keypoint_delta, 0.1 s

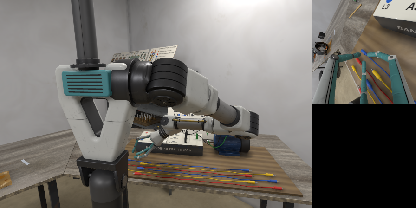R -132 501 983, -76 63 17, 62 78 -13, 24, tips 0 -18 200, 16 9 199, -16 9 199. Base. Camera 1461, -1 21 98, 100 3 0

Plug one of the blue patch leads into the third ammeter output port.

R498505500497497500503504499t500500500i501500500m500501500 B500500500
